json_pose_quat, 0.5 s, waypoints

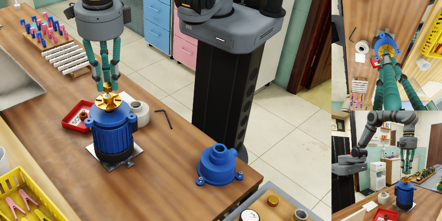R 614 78 237, 0 0 -100, 65 76 0, 24. Base. Camera 1048 639 732, -58 -50 -64, -66 75 1
{"arm": {"position": [0.614, 0.078, 0.237], "rotation": [0.000, -0.345, -0.939, -0.002], "gripper": 0.024}, "base": [0.000, 0.000, 0.000]}

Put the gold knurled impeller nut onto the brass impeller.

{"arm": {"position": [0.616, 0.078, 0.233], "rotation": [-0.002, -0.336, -0.942, -0.001], "gripper": 0.019}}
